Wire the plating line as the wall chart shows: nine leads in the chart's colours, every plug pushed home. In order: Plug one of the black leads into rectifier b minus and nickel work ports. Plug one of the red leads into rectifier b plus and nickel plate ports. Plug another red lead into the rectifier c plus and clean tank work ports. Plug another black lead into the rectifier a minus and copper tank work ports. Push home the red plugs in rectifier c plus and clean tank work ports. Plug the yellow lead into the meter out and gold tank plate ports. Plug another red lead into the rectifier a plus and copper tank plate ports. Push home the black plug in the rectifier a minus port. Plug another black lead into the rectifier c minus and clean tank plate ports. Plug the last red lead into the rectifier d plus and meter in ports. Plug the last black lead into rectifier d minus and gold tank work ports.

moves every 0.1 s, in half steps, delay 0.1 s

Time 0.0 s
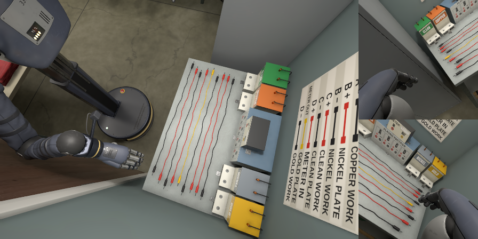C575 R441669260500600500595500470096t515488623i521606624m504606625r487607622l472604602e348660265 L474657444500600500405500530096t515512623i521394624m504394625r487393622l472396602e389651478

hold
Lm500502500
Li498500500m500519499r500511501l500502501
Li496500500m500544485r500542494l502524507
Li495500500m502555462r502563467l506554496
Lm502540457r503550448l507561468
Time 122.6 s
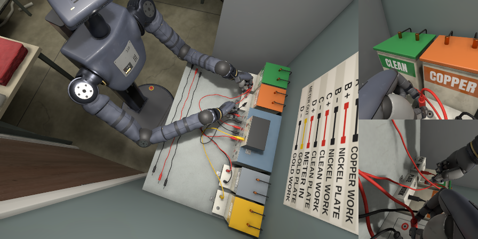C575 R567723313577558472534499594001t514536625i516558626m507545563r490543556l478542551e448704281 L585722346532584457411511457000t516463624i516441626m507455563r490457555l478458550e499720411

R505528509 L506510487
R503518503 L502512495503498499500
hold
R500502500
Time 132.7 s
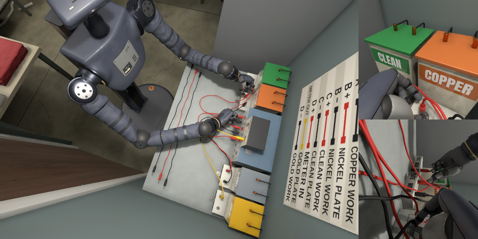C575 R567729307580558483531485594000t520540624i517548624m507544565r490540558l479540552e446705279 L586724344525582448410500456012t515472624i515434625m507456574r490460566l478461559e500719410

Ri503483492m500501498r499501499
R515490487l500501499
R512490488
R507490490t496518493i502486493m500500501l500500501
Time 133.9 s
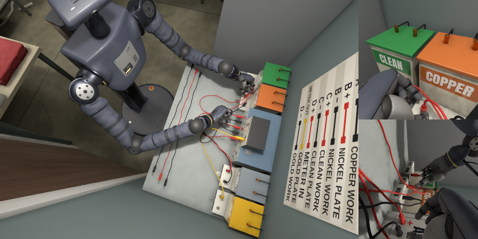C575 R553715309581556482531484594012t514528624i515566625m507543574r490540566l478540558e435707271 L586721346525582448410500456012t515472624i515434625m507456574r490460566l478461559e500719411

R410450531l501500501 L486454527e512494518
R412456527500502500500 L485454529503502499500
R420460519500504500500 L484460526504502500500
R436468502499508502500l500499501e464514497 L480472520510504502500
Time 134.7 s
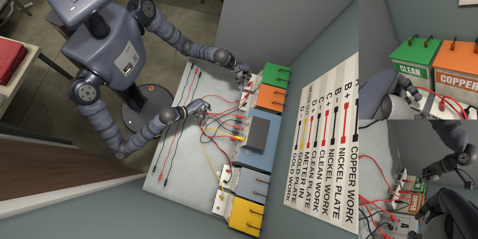C575 R526702307576558469547485587011t515529624i515566625m507543574r490540566l478539560e418712267 L576711355521590463407507463012t515472624i515434625m507456574r490460566l478461559e504716417

R482494436498530504500 L466508509534512502500
R480494437498530504500 L466506509533514504500
R477494438497530503500 L467506510533514504500
R475494437497530503500 L467502510531512503500
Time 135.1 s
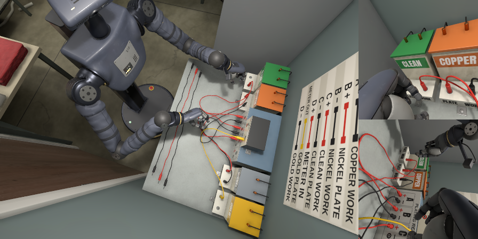C575 R521700292565559452565488575011t515529624i515566625m507543574r490540566l478539560e414712266 L568712358517597485404513475012t515472624i515434625m507456574r490460566l478461559e506714419

R473496438498530504500 L467500512531512503500
R471496437499530502500 L468498512534512502500
R468494438499530502500e480504500 L469498511534512502500
R466494439498530504500e482502501 L471494507532514501500e478516464
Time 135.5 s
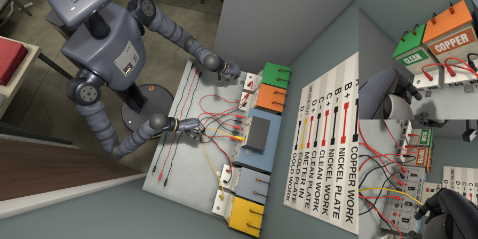C575 R515700280554560440579489561011t515529624i515566625m507543574r490540566l478539560e410713265 L562712361516599505402516485012t515472624i515434625m507456574r490460566l478461559e508713419

R463494440498530504500e484500497 L471494511533514504500e441544431
R459500439498530504500e477500497 L466500513533512504500e432546431
R458510436498530504500e472502499 L462506516533512504500e440536452
R458524436498532504500 L457516523534512502500e445532476
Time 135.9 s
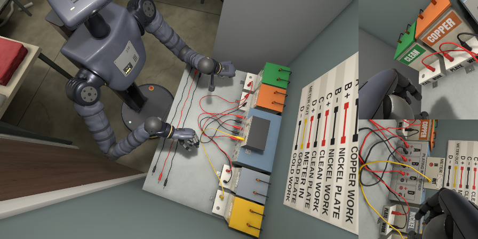C575 R506699266538560430591492542011t515529624i515566625m507543574r490540566l478539560e406713265 L555711364515595527401516499012t515472624i515434625m507456574r490460566l478461559e499719409

R456538435498534505500 L451528527534512502500e445532500
R453550433496536505500 L444536528534512502500e446530518
R451556433497536503500 L442540527532512501500e447528527
R449560436498536504500 L440542526532512501500e449526532
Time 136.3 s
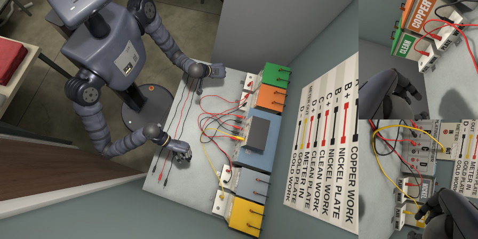C575 R494710249514560421599495514011t515529624i515566625m507543574r490540566l478539560e395715267 L543719372518584551402513514012t515472624i515434625m507456574r490460566l478461559e484727409

R447558437498536504500 L440542526533512504500e452522536
R445558441498536504500 L442540527533512504500e454518536
R443558445498534505500 L445538526533512504500e454516536
R445554450498532505500 L447534522530512502500e460512533
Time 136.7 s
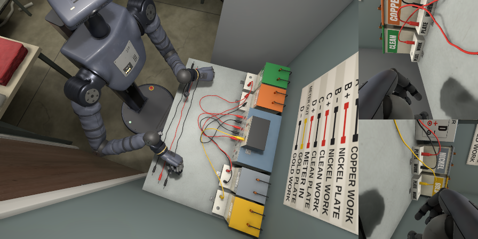C575 R482723236491559420599498488011t515529624i515566625m507543574r490540566l478539560e387718271 L530727378522570568403506525012t515472624i515434625m507456574r490460566l478461559e474731417

R449548458498530504500 L453530519528510501500e466508529
R461536470499524502500 L466522513521508503500e470506519
R474522480497516501500 L479514508513504501500e474504508
R487512490 L489508504506502501500e481504503
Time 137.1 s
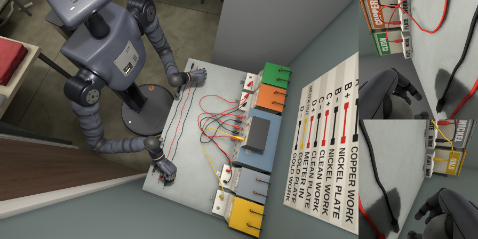C575 R472731228476558422595500470011t515529624i515566625m507543574r490540566l478539560e383719274 L522731381526558577405501532012t515472624i515434625m507456574r490460566l478461559e467733422

L495504502
hold
hold
R500500500 L502500501
R499508497 L503508503
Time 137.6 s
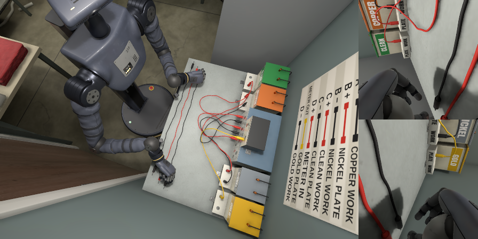C575 R472731228475558422595500470011t515529624i515566625m507543574r490540566l478539560e383719274 L522732382526558578405500532012t515472624i515434625m507456574r490460566l478461559e466733422

R497516492502502501500 L503516508500498500500e481502505
R496526489 L503526512e465504504
R496530489499502502500 L503530512500498500500e470504509
R497528492 L502528510
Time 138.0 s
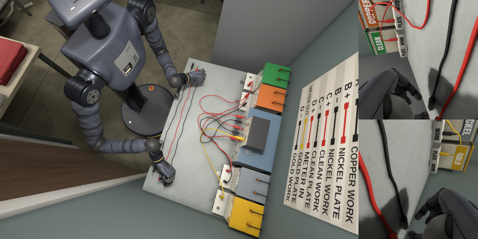C575 R471736226474558423595501468011t515529624i515566625m507543574r490540566l478539560e382720275 L522737384525558578405500531012t515472624i515434625m507456574r490460566l478461559e461734424

R499522497t500504500i500497500 L502522505t500497500i500504500
R502516501t500505500i500496500 L502516501t500496500i500505500
R500510500t500505500i500496500 L500510500i500505500
Rt500505500i500496500 L500504500t500496500i500506500
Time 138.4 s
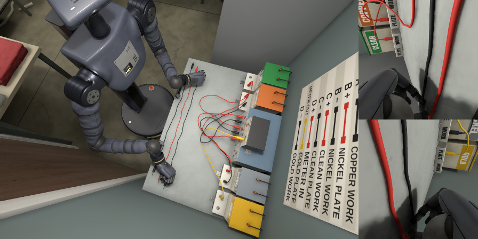C575 R471740226474558423595501468005t515533624i515563625m507543574r490540566l478539560e382720276 L523740384525557578405500531006t515468624i515438626m507456574r490460566l478461559e459734425

Rt500504500i500495500 Li501506500
Rt501505500i501495500 Lt500496500i501508499
Rt501500500 Lt500496500i501509499
Rt501510496i502489496m500500499r500500499l501500499 Lt501500500i501507499
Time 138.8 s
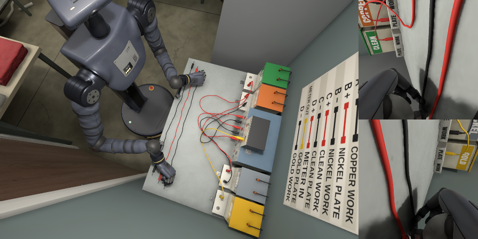C575 R471740226474557422595500468002t515536625i515561626m507543574r490540566l478539560e382720276 L523740384526557578405501531002t515465624i515440627m507456574r490460566l478461559e460734425

R500504500t502520491i504479491m500500497r500500497l501500497 Lt501490497i502515495m500500499r500500499l501500499
Rt503528487i505472486 Lt503480492i505524489m500500497r500500497l501500497
Rt503526488i505473487m500500497r500500497l501500497 Lt503472488i506530485
R499504502t503525489m500500497r500500497l501501497 Lm500500497r500500497
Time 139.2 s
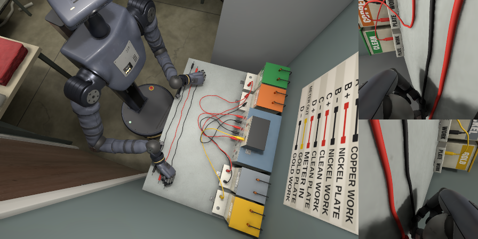C575 R471740225474557422595500468000t515538623i516559625m507543571r490540563l479539557e382720276 L523740384525557578405501531000t515464624i516443626m507456572r490460563l479460557e460734425

R500498504m500500497 L498498499i506530485m500500497r500500497l500500498
R502490505m500500497r500500497l500500498 L497490497t504473488m500500497l500500498
R507474510500498500500t503522491i504476490m500500497r500501497l500500498 L500474496497498501500t503476490i505527488m500500497r500500497l500499498
R514460513501494498500t502514495i502484494m500500497l500500498 L504460495494496499500t502484495i503519493m500500497r500500497l501499498
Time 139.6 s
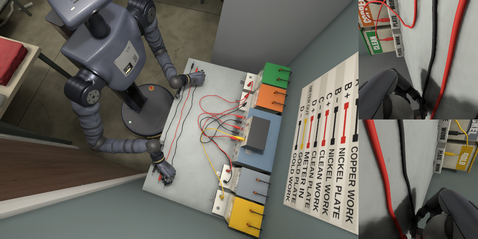C575 R471737227474558422595501469000t515538624i516559625m507543567r490540560l479540554e382720276 L523737384525558578405500530000t515464624i516443626m507456568r490460560l479460554e460734423

R527454518501486498500t502511497i502488496m500500497r500501497l500501498 L512454499486492496500t502488496i502515495m500500497l500499498
R537454525501480498500m500500497 L520454500480488496500m500500497r500499498l500499498
R548456530502474496500m500501498r500501498l500501499 L529456504475486493500m500500497
R554458532502470495500t501512496m500501498l500501499 L535460509470484493500l500499498
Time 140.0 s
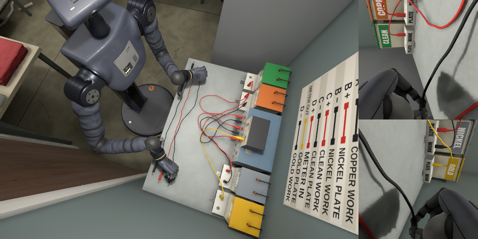C575 R479728232486559420598499482000t515537624i516559626m507544564r490541557l478541552e386719272 L527728384521568571403507522001t515465624i516443626m507456564r490459557l479459552e463734418

R554458537502468495500 L537460510468484493500m500499498r499499499
R552458540502468496500m500501499r500502499 L538458508466484492500
R550458541503468497500 L537458505466482492500e528492471
R549458543504468495500 L540456504469482491500r500498499
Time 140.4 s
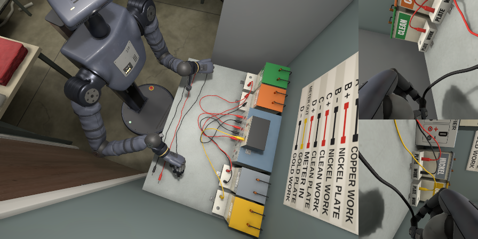C575 R492719240507560420600496506000t515537624i516559626m507545562r490543556l478541551e390716268 L535720385517582554401516506001t515465624i516443626m507455563r490459556l478458551e468733412

R548458545502468495500t502513495i502486495 L540454504469484491500
R545458548502468495500t501512496i501487496 L540454504468484493500
R541456551502468495500 L541452505468482493500
R539458550502468495500t502512496 L542452503466482492500e540480463
